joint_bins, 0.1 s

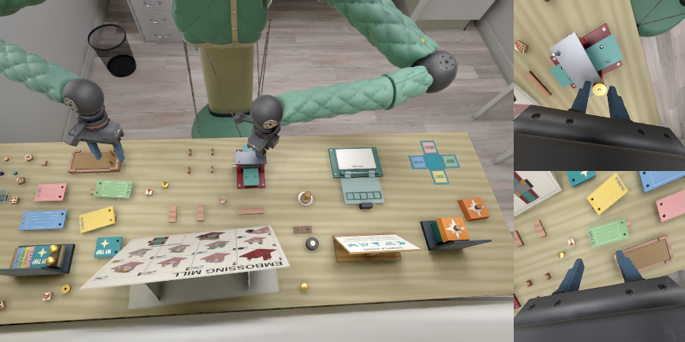R joints 69 72 -80 134 -118 82 71, 605 -342 953, 30 -6 -95, -14 -99 2, 59. L joints 73 47 -87 128 -106 90 -49, 574 128 906, 1 0 -100, -77 64 0, 32. Torso joints 697. Base. Camera 1026 57 1722, -42 5 -91, 5 100 4

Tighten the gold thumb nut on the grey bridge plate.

128 128 128 128 128 128 128 137 124 128 132 127 128 130 169 73 128 128 128 128
